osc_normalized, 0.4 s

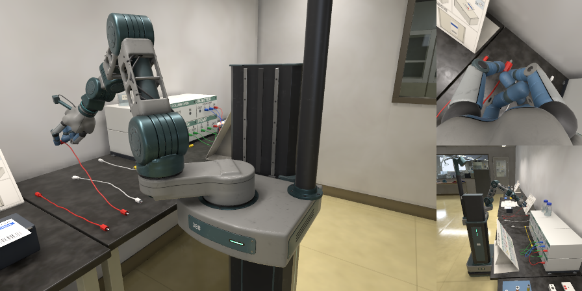R 130 -649 992, 20 -68 -71, -97 -2 -26, 0, tips 0 -26 160, 5 0 152, 0 -12 139, 23 0 98. Base. Camera 608 346 1250, -79 -54 -29, -56 83 -2

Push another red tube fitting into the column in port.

[-0.001, 0.199, 0.573, 0.004, 0.003, -0.017, 1.00, 0.000, 0.000, 0.000, 0.000, 0.000, 0.000, 0.000, 0.000, 0.000, 0.000, 0.000, 0.000, 0.000, 0.000, 0.000]
